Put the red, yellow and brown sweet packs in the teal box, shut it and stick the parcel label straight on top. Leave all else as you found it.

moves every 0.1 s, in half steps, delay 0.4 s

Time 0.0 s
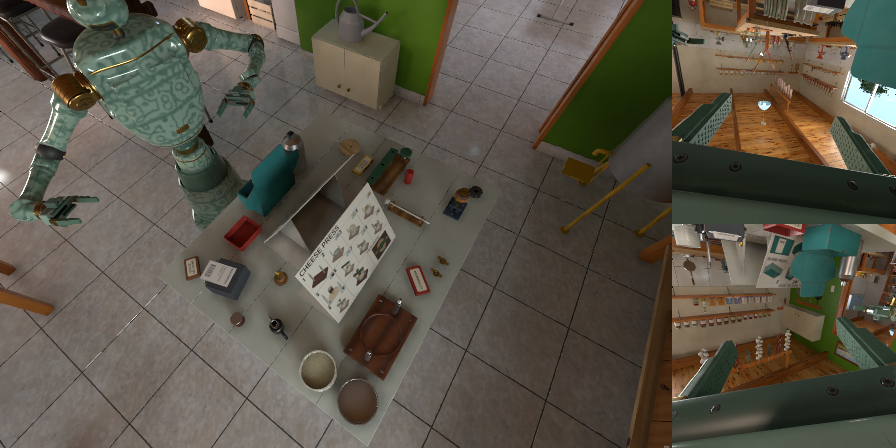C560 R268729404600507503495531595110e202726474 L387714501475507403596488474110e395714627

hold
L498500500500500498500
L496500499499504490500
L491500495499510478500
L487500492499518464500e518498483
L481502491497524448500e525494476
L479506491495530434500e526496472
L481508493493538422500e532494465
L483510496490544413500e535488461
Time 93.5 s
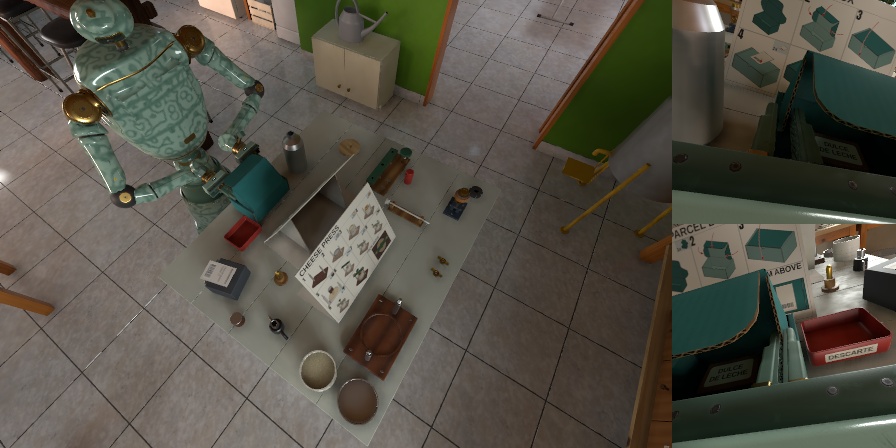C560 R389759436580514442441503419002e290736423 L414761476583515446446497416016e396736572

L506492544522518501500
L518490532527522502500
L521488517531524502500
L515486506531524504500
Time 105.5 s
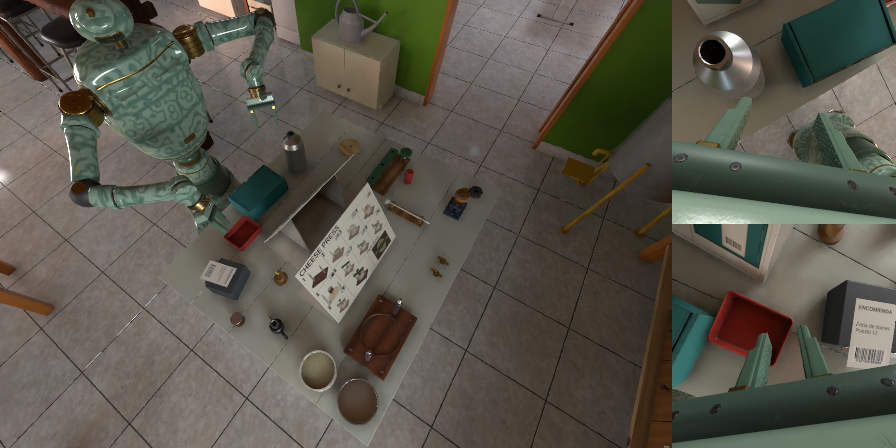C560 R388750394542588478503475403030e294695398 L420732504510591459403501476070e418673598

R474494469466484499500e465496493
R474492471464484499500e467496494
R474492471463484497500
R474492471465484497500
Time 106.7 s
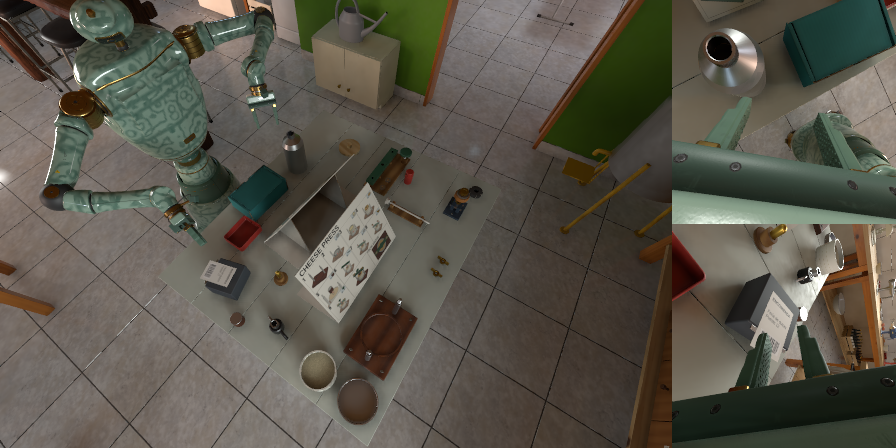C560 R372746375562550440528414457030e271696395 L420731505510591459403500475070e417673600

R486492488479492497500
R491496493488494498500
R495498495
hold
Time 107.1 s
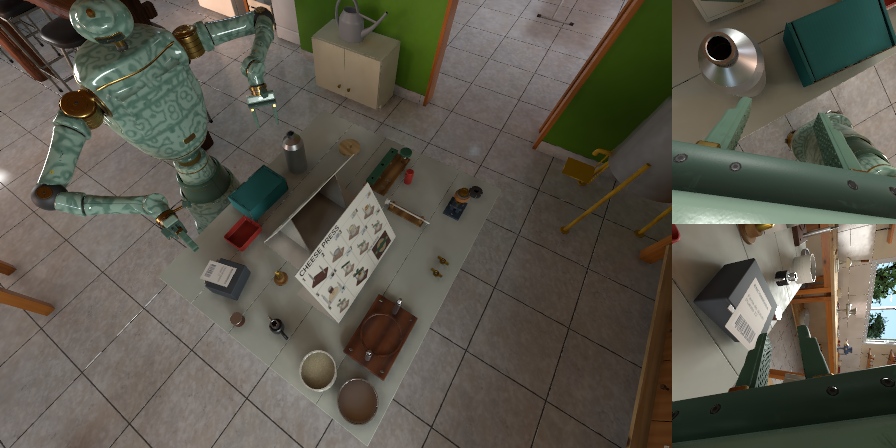C560 R368744370569536437530407479030e264696396 L420731505510591459403500476070e417673600

R500498500500500500500
hold
R498500500
R495514497
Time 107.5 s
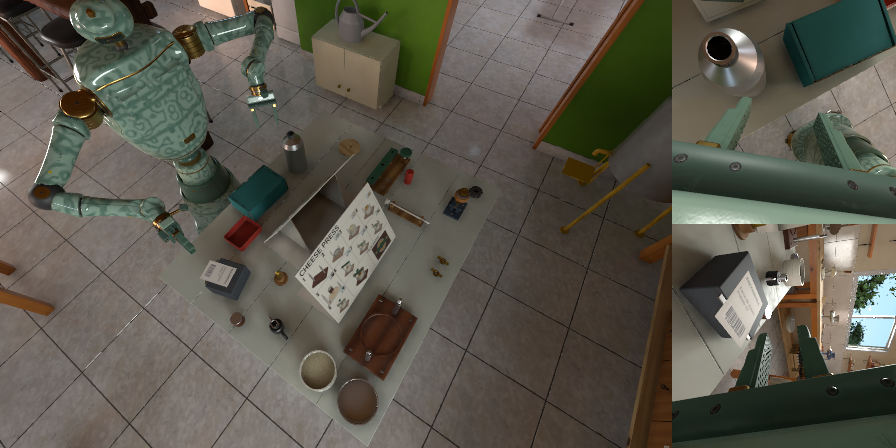C560 R366743368572528437529405490030e261696397 L420731505510591459403500475070e417673600

R493532493
R488550487e508514503
R485562482
R487568482
R492564483
R506548487
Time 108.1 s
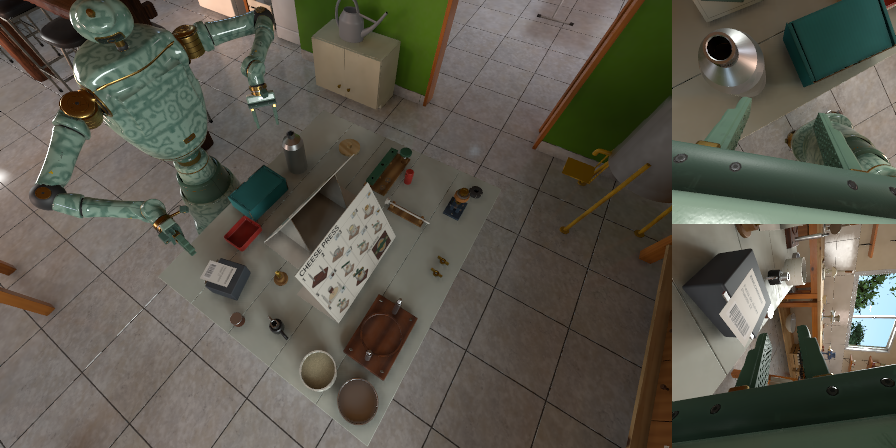C560 R365747367572529437529405490030e261697397 L420731505510591459403500475070e417673600

R520528487
R529514490
R529504490
R523500493
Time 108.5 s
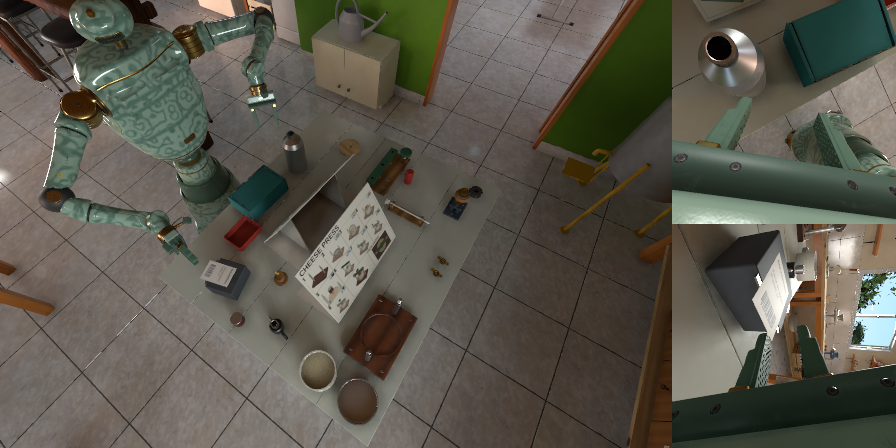C560 R363759364572528437529405491030e264703398 L420731505510591459403500475070e417673600

R516498496
R508498499
hold
hold
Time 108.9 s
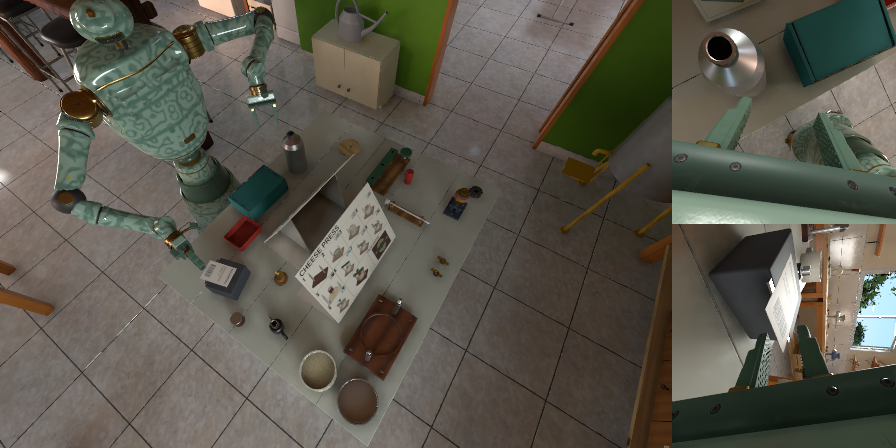C560 R368765361572528437529405491030e270706399 L420731505510591459403500475070e417673600

R498500500500502500470
hold
hold
R500498500
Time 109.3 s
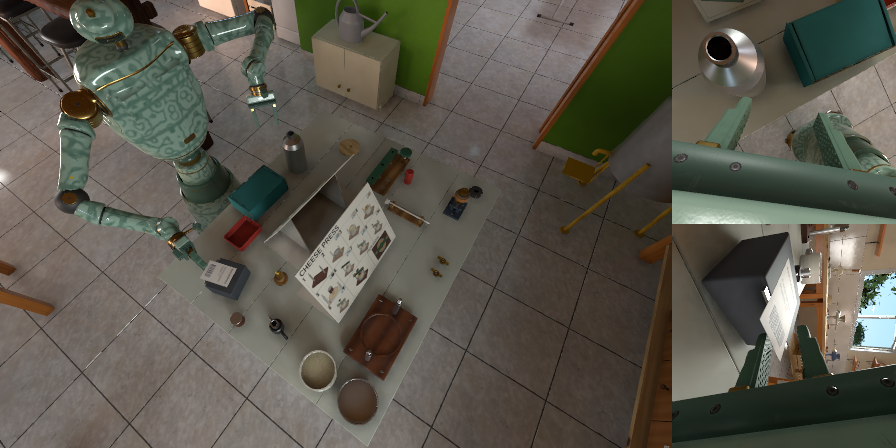C560 R371764360572528437529405490030e272707399 L420731505510591459403500475070e417673600

hold
hold
R500488500
R500474500
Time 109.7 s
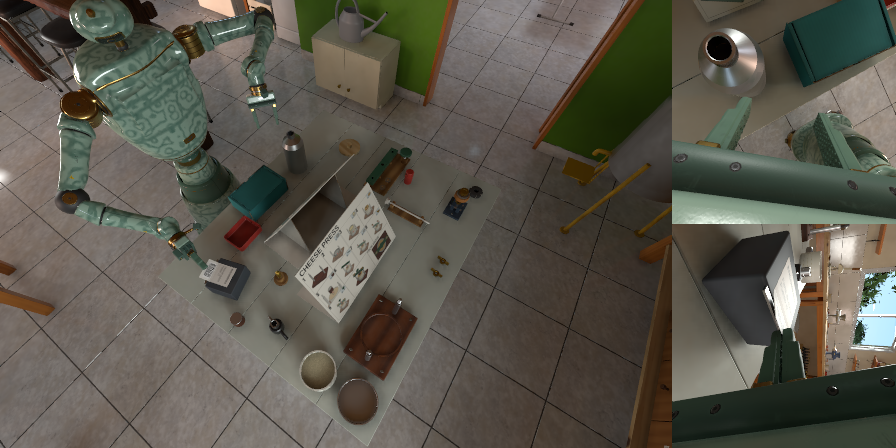C560 R370765360572528436529405490000e272707399 L420731505510591459403500475070e417673600

R500454502e488472489
R499438506500498500500e484460486
R502426516
R506424529502496500500
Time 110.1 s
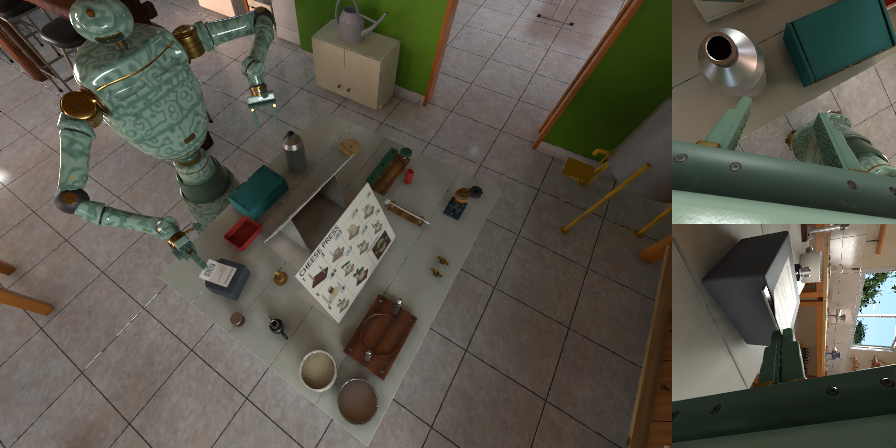C560 R370764360572528436529405490000e271706399 L420731505510591459403500475070e417673600

R509432549504494499500
R509442565506492499500
R511450579506490499500
R512454587506490499500
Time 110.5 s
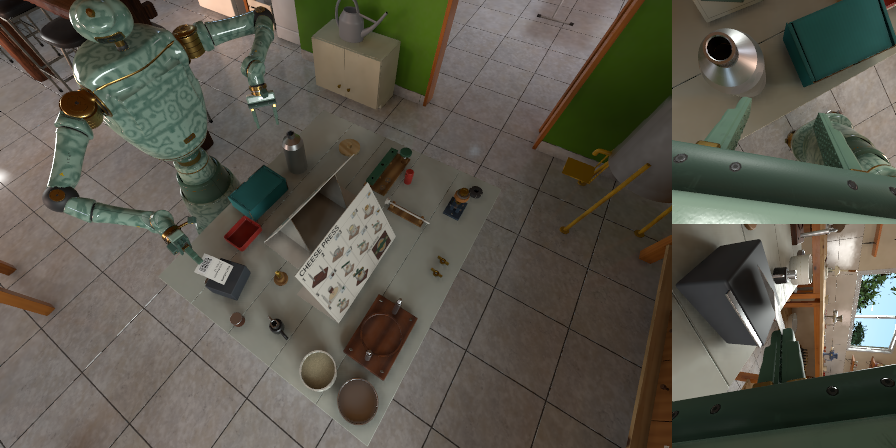C560 R370752362572529437529405490000e268699397 L420731505510591459403500475070e417673600

R512456589506490497500
R512456591506490497500e512490496
R512456591508488499500
R512456589508488499500
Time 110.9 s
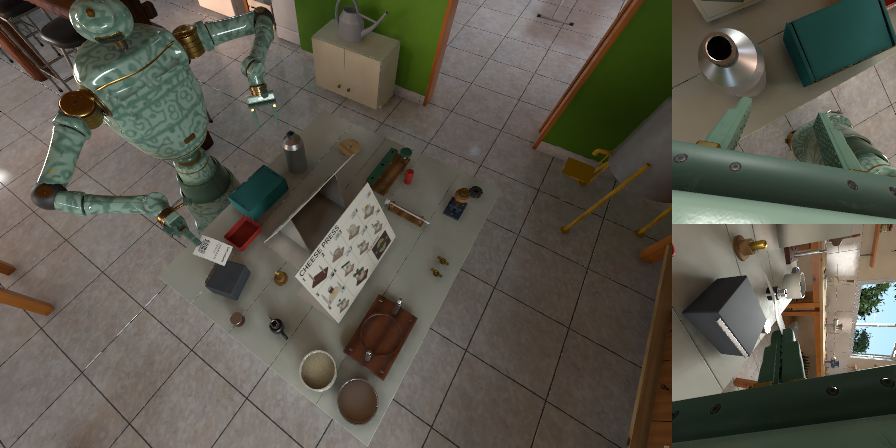C560 R372739375575531442530405488000e264694396 L420731505510591459403500475070e417673600

R511460581506490499500
R509468569504492499500
R509476549504494499500
R504484532
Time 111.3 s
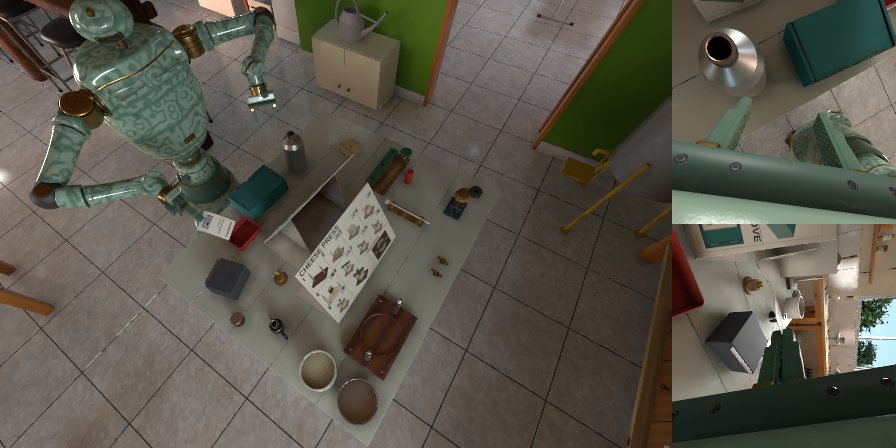C560 R375729394580533450530406486000e266692395 L420731505510591459403500475070e417673600

R502492516
hold
hold
hold
